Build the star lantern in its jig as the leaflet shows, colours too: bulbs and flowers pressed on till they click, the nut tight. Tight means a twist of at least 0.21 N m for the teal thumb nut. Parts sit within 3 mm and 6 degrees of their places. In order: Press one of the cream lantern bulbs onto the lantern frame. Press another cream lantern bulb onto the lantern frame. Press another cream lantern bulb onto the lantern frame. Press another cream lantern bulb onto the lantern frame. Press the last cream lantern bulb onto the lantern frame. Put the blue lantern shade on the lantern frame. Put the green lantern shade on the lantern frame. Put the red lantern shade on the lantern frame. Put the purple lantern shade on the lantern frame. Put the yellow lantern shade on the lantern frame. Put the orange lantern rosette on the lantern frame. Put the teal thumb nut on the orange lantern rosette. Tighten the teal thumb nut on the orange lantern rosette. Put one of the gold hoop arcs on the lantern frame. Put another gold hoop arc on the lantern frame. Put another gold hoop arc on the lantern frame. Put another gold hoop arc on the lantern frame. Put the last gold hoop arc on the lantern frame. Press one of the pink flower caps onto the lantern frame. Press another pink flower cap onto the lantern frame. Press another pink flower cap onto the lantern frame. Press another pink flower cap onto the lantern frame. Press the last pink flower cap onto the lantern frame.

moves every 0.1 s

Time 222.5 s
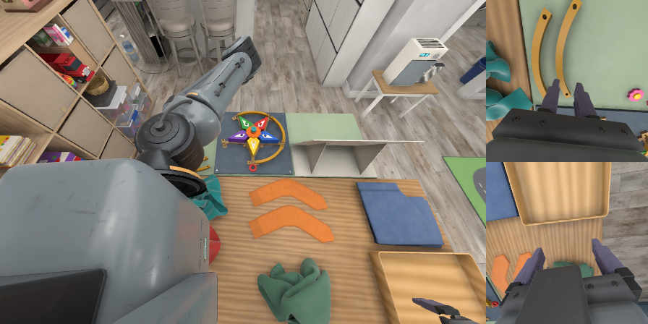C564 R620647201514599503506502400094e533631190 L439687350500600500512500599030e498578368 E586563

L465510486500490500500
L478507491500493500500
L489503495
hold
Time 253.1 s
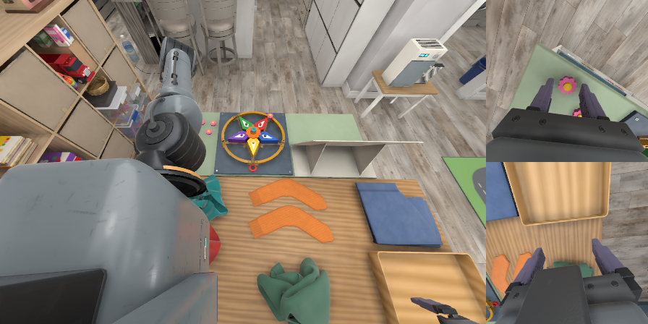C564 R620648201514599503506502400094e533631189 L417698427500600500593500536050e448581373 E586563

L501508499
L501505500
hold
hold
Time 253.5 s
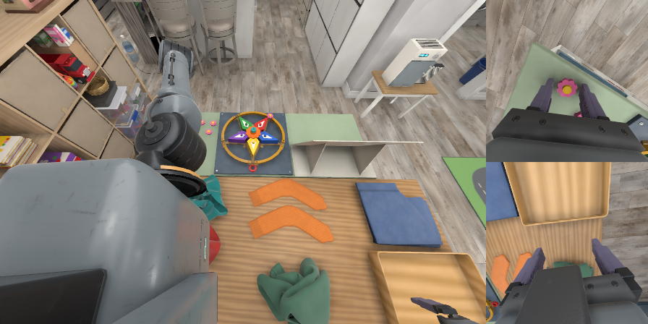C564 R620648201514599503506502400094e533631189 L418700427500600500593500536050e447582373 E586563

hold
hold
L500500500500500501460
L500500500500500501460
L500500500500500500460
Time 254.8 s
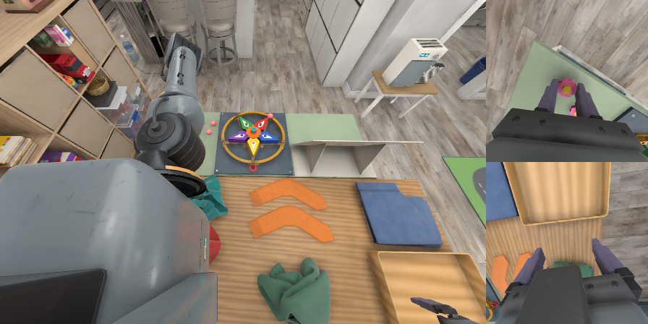C564 R620648201514599503506502400094e533631189 L421693427499600501593500536035e453580374 E586563

L536470497e550487505
L545474495e552484500
L550484496e548487498
L550494495
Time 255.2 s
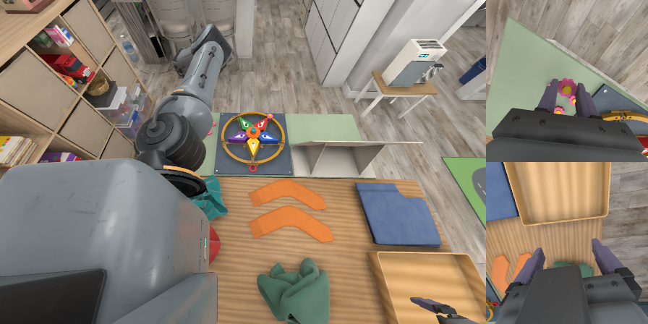C564 R620649201514599503506502400094e533631189 L438684426500600500593500536035e476574375 E586563

L549500495
L549502496
L550504496
L550504495
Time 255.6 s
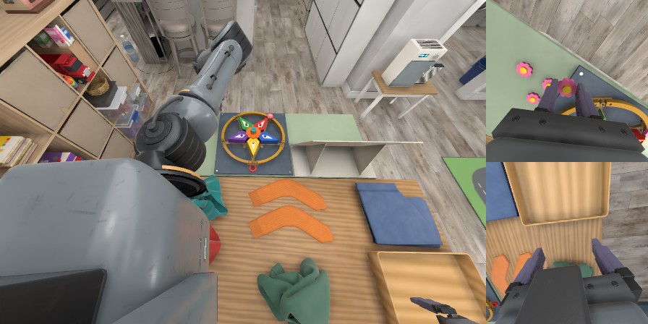C564 R620649201514599503506502400094e533631189 L462685424500600500593500536035e491571371 E586563

L550504495
L549505495
L546505495
L540504496
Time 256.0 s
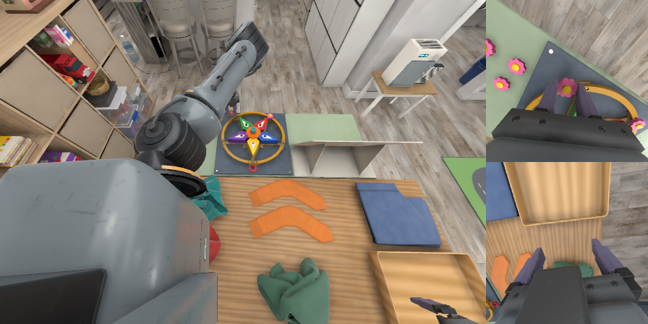C564 R620649201514599503506502400094e533631189 L483687421500600500593500536035e502569367 E586563

L527502498
L514501499
hold
hold
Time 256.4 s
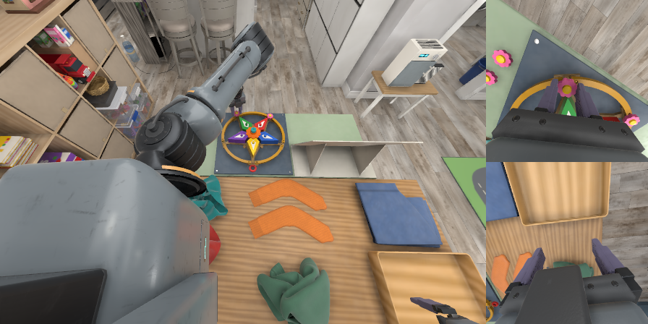C564 R620649201514599503506502400094e533631189 L489688421499600500593501536035e505569365 E586563

hold
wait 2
L500502500
L500505500
L499506500
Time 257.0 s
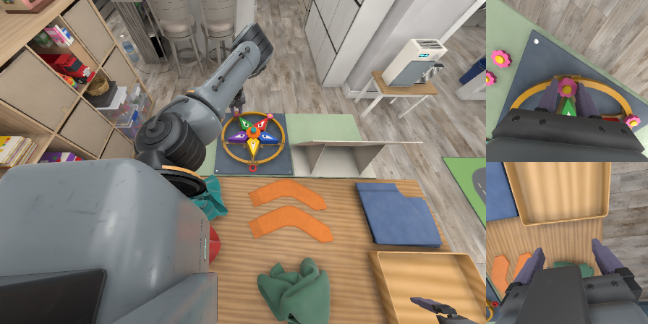C564 R620649201514599503506502400094e533631189 L489689421500600500593500536035e505570365 E586563

L499505501
L500505500
L500506500
L500506500
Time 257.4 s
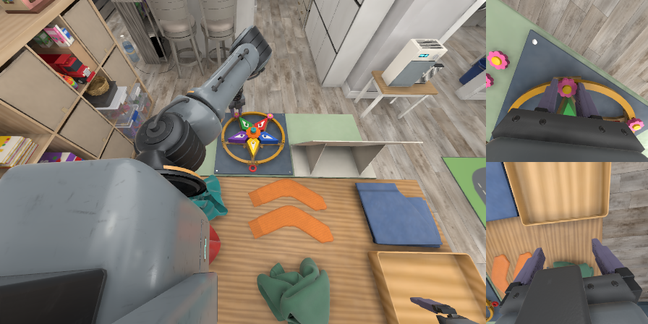C564 R620649201514599503506502400094e533631189 L489691421500600500593500536035e504572366 E586563

L500505500
L500505500
hold
hold
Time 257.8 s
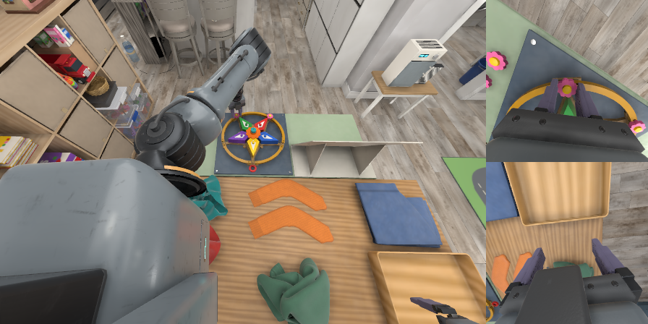C564 R620649201514599503506502400094e533631189 L489692421499600500593501536035e503573366 E586563

L500502499500500499515
L500501499
hold
L500500500
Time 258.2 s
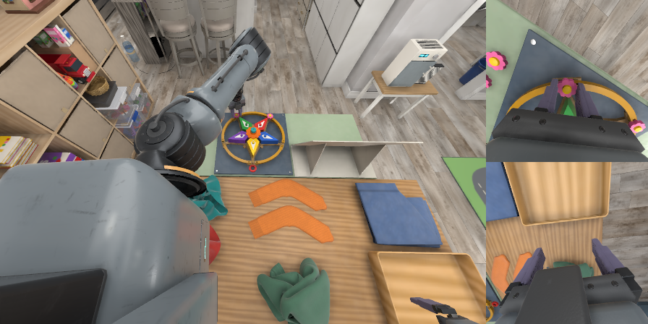C564 R620649201514599503506502400094e533631189 L489692421500600500593500536038e503572366 E586563

L500497500
L499492500
L496488499
L491486499500501500500
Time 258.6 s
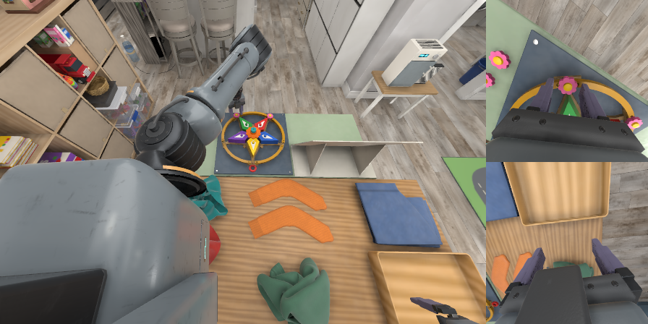C564 R620649201514599503506502400094e533631189 L488689421500600500593500536050e504570366 E586563

L478491497
L466498495500502500500
L456502493500502500500
L452504493500502500500
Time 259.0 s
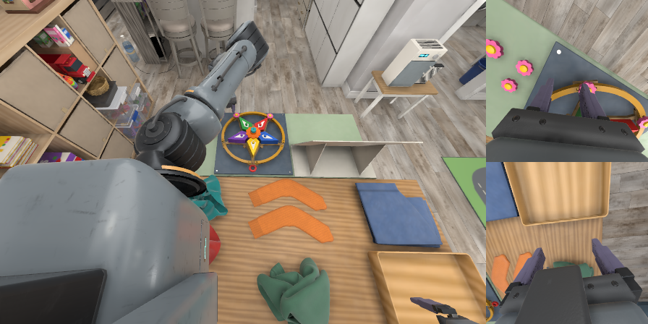C564 R620649201514599503506502400094e533631189 L474687419500600500594500533050e501569367 E586563

L451506494500503500500
L451507493500503500500
L451507493500503501500
L453507493500502500500
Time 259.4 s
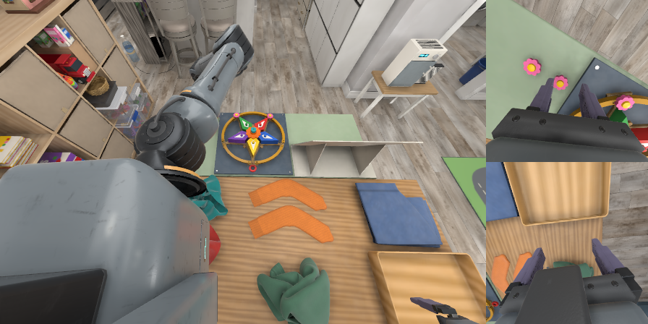C564 R620649201514599503506502400094e533631189 L453690416500600500596500529050e490573371 E586563

L456506494500502500500
L460505495500502500500
L473504496
L487503498
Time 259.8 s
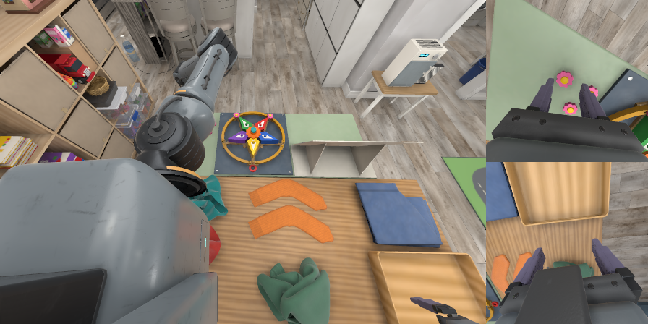C564 R620649201514599503506502400094e533631189 L436692413500600500596500527050e479576374 E586563

L496501500
hold
hold
hold
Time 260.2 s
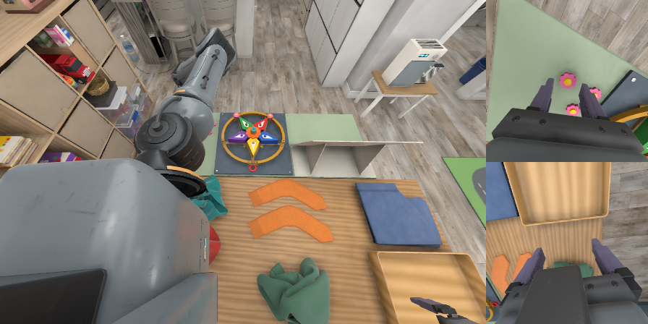C564 R620649201514599503506502400094e533631189 L435693413500600500596500527050e478576374 E586563

L500505500
L500511501
L500513501
L500513501
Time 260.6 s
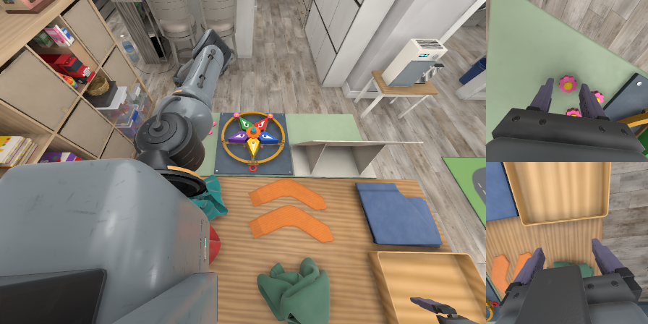C564 R620649201514599503506502400094e533631189 L435697414500600500596500527050e476577375 E586563

L501511501
L500508500
L500504500
hold
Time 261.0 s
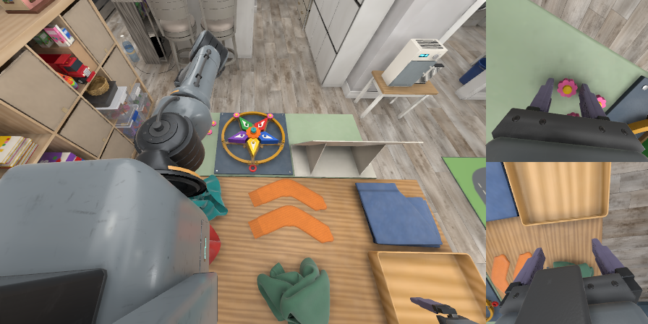C564 R620649201514599503506502400094e533631189 L435700414500600500596500527050e473578375 E586563

L500500500
hold
L500500500500500500460
L500500500500500500460
L500500500500500500460
hold
L500500500500500500464
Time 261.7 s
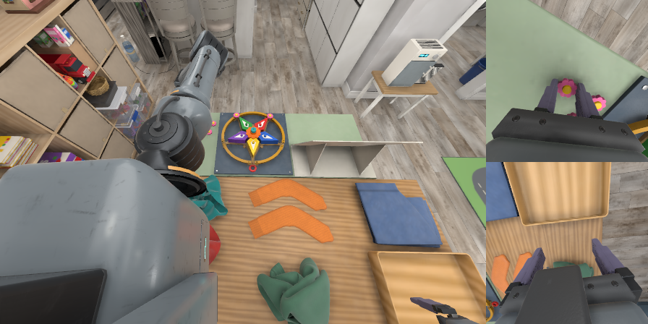C564 R620649201514599503506502400094e533631189 L435700414500600500596500527035e473578375 E586563

hold
L500499500
L500496500
L501492499
L504484497500501500500
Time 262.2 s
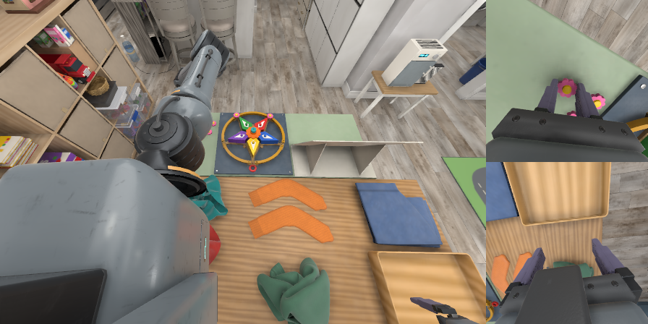C564 R620649201514599503506502400094e533631189 L435698414500600500596500527035e475578375 E586563

L508476492500502500500
L519473483500505500500
L529473473500508500500
L537480466499509500500
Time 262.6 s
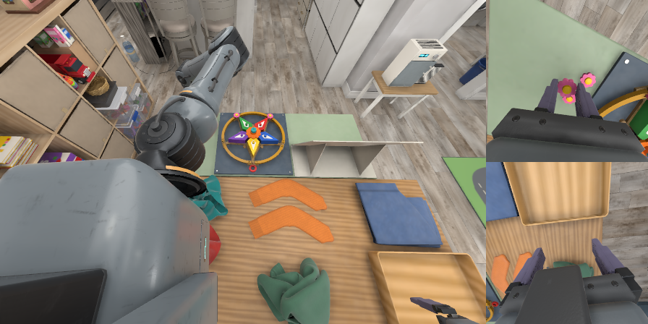C564 R620649201514599503506502400094e533631189 L443687407500600501598500520035e492574371 E586563

L540489463499510500500
L541496461499511500500
L541499461500511500500
L541500461500510500500
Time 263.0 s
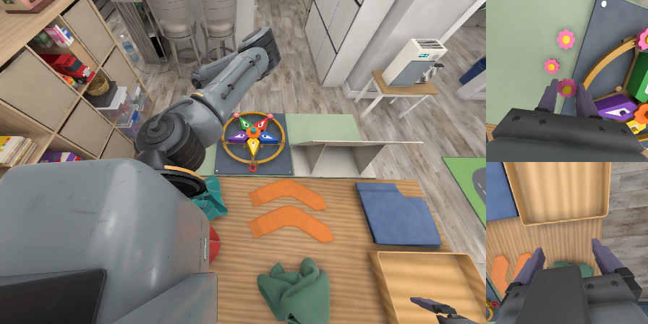C564 R620649201514599503506502400094e533631189 L461684390500600501600500504035e512570361 E586563

L540500461499510500500
L540500462499511500500
L541500462500511500500
L541500462500510500500
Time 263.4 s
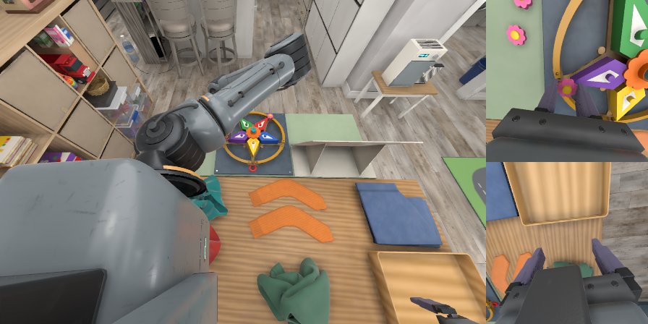C564 R620649201514599503506502400094e533631189 L476684376500600500599500490035e529566346 E586563

L541501462499510500500
L540501462499511500500
L541500462500511500500
L540501463500510500500e519488455
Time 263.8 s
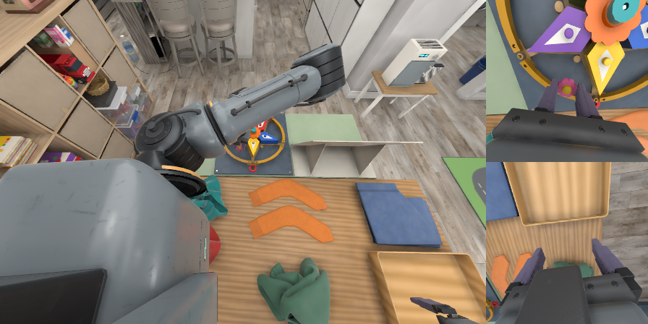C564 R620649201514599503506502400094e533631189 L497684357500600500596500472035e541562327 E586563

L538503464500510500500
L531503471500508500500
L523504479500505500500e510503466
L513504489499503500500e507510477
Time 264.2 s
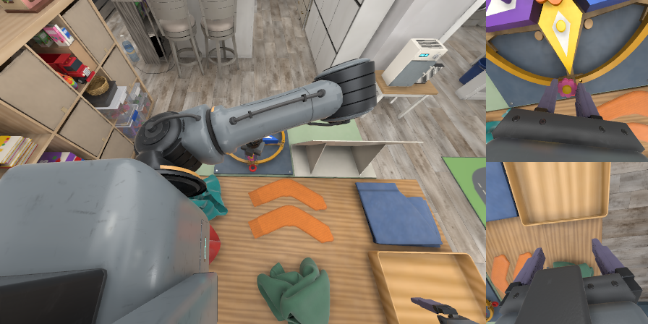C564 R620648201514599503506502400094e533631189 L511685344500600501592500461035e547559309 E586563

L504505496e505512486
L500504500e503510493
L500504500e502511495
Le502510494
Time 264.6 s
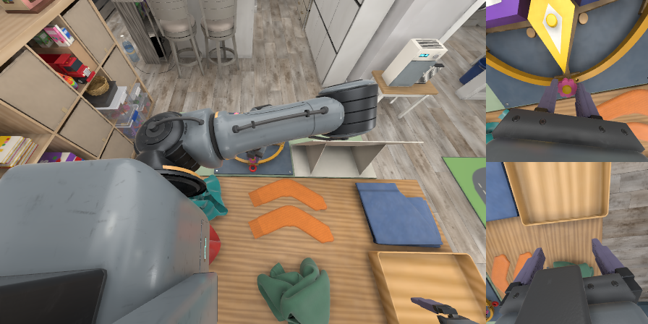C564 R620648201514599503506502400094e533631189 L512687343500600500591500460035e548565305 E586563

L500502500
Le501506496
hold
hold
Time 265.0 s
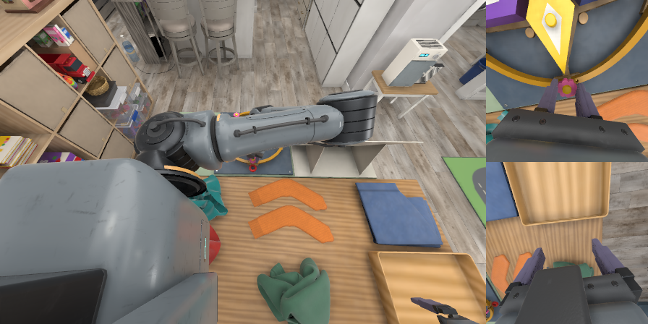C564 R620648201514599503506502400094e533631189 L512687343500600500591500460035e549567303 E586563

hold
hold
L500502500
L500505499501501500500
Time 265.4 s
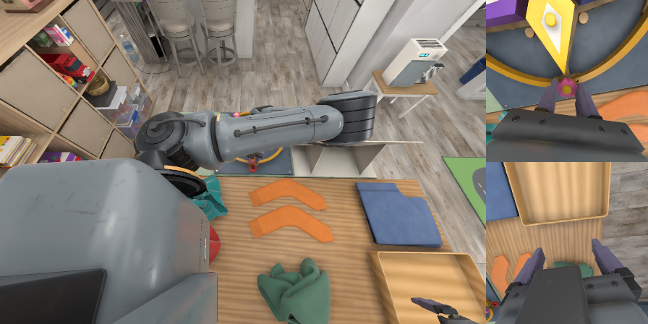C564 R620648201514599503506502400094e533631189 L512688343500600500591500459035e549567303 E586563

L500506499
L500506499
L501505500e501509498
L500505500e502511497
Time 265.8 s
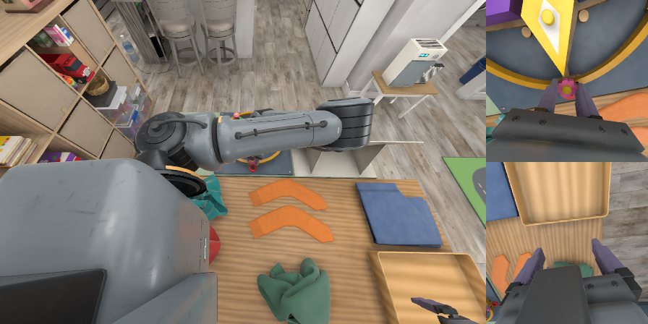C564 R620648201514599503506502400094e533631189 L512690343500600500591500459035e549570302 E586563

L500506500e501511495
L500506500e501509497
L500505500e501507498
Le500506497
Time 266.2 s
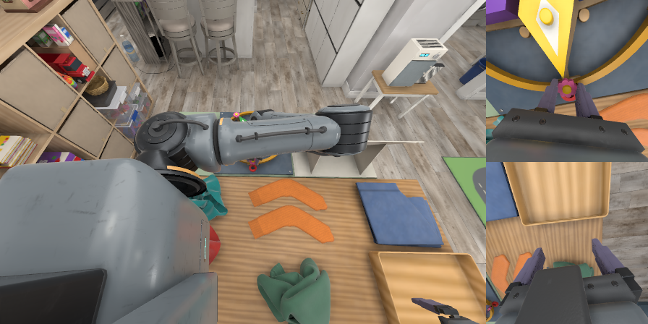C564 R620648201514599503506502400094e533631189 L512691343500600500591500459035e549573300 E586563

Re499497500 L499504499
hold
hold
L499502499500500500515
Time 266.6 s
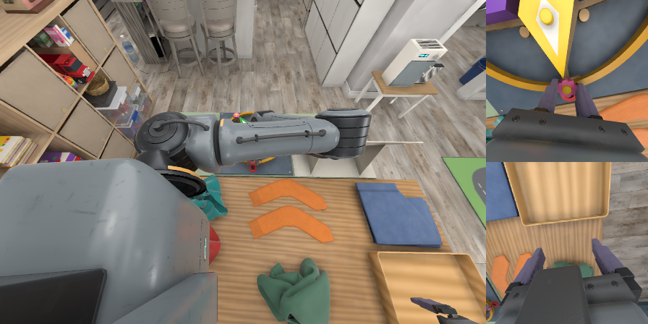C564 R620648201514599503506502400094e533631189 L512692343500600500591500459035e549574300 E586563

L499501499
hold
L499500499
L500496500
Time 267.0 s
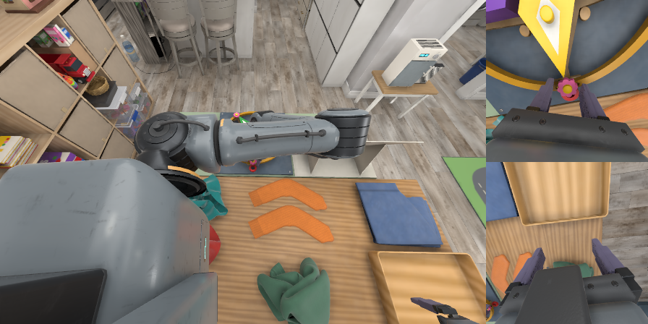C564 R620648201514599503506502400094e533631189 L512692343500600500591500459050e549574300 E586563

L500490501
L497481503
L492474507500501500500
L481475516500502500500
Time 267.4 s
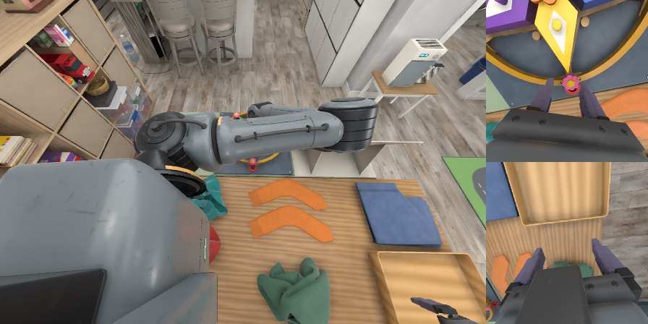C564 R620648201514599503506502400094e533631189 L509683345500600501591500458050e549569300 E586563

L471481525500503500500
L463490531499504500500
L460498534499504500500
L458503535500504500500
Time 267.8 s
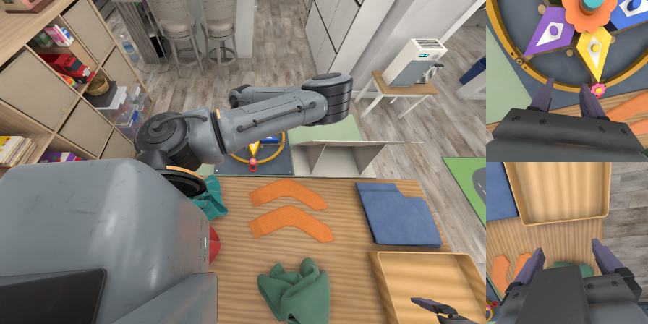C564 R620648201514599503506502400094e533631189 L495679357500600500588500453050e545570319 E586563

L458507535500504500500e476516553
L458510535500504500500
L458512535500504500500
L459512534501504500500
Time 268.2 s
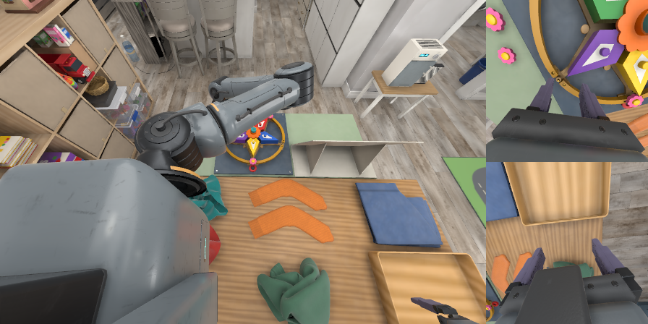C564 R620648201514599503506502400094e533631189 L474684374500600500585500447050e533578341 E586563

L459512534501503500500
L459512535500504500500
L459512534500504500500
L462512532501503500500
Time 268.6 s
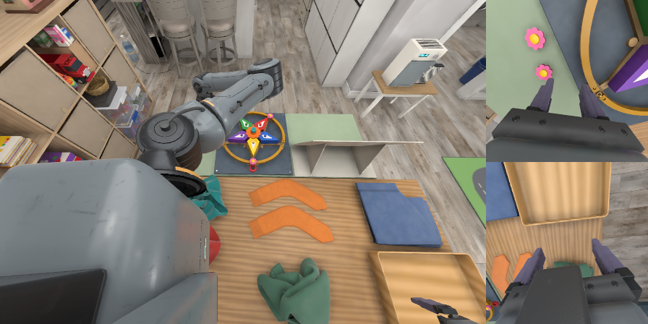C564 R620648201514599503506502400094e533631189 L456689389500600500582500442050e516585357 E586563

L467511528501503500500
L478507518
L488504510500501500500
hold
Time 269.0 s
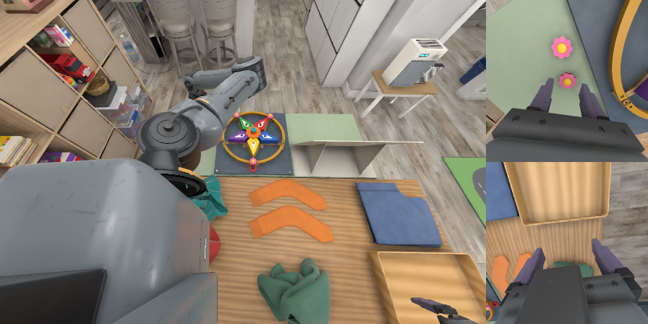C564 R620648201514599503506502400094e533631189 L448692396500600500580500440050e504588364 E586563

hold
L501500500
hold
L500501500
L501505500
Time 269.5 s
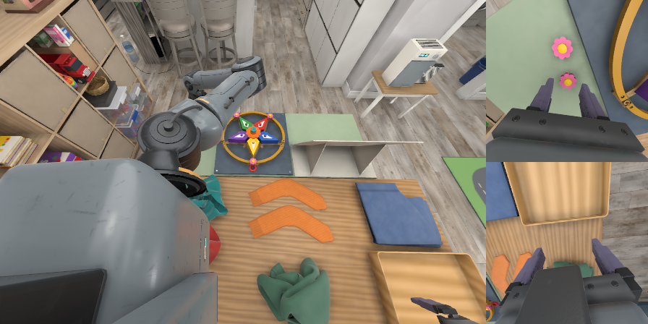C564 R620648201514599503506502400094e533631189 L448692396500600500580500440050e504588364 E586563

L501510500
L501513499
L500513499
L500511500
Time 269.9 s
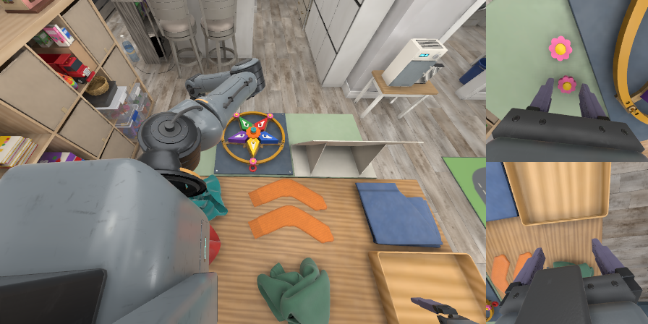C564 R620648201514599503506502400094e533631189 L448697396500600500580500440050e503590365 E586563

L500508501
L499504500
hold
L500500500
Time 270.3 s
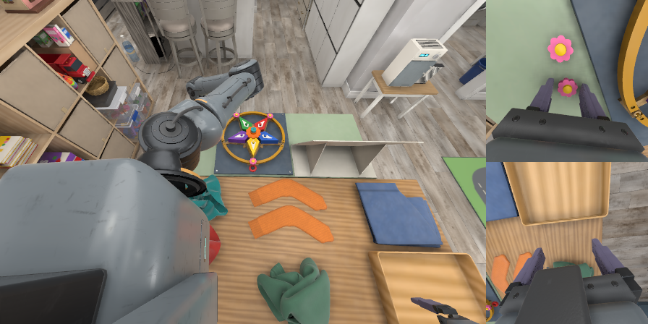C564 R620648201514599503506502400094e533631189 L448700396500600500580500440050e502591365 E586563

hold
L501500500500500500460
L500500500500500500460
L500500500500500500460
L500500500500500500460
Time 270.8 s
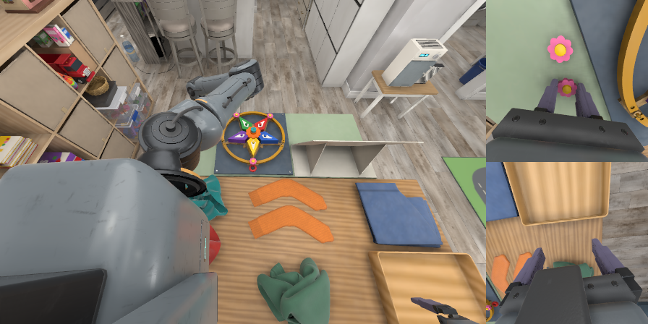C564 R620648201514599503506502400094e533631189 L448700396500600500580500440035e502591365 E586563

L500500500500500500490
L500500500500500500490
L500499500500500500490
L500496500
L501490499500501500500
L506479495500504500500
